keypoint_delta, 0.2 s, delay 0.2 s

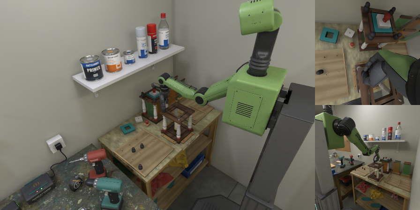R 3 827 1111, 5 83 -56, -8 56 83, 20, tips 15 29 124, 23 62 125, 5 66 125, -10 43 55. Base. Camera 1067, -3 58 81, 100 5 0

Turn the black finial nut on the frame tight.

R564502476367508564402490525t500507498i500497499m500496499r500499502 B500500500
